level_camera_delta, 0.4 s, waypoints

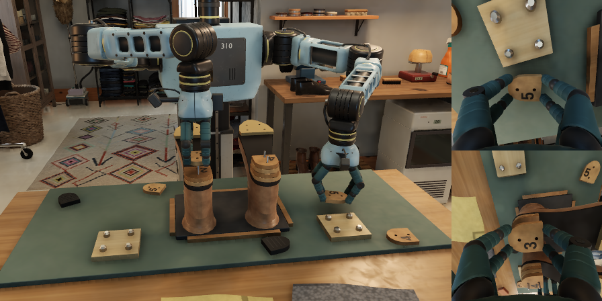R -59 303 739, 0 100 0, -3 0 100, 46, tips 19 -30 131, 19 32 131, -19 34 131, -19 -31 131. L 261 448 835, 0 100 0, -99 0 16, 42, tips 18 29 130, 19 -29 131, -19 -31 131, -19 29 131. Base. Camera 1383, 0 37 93, 100 0 0

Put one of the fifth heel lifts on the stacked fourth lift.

R500522500500499500486t500505499i503495499m503487498r502510498 L500500500500500501485t500496500i500508499m500510498r500490498 B500499500
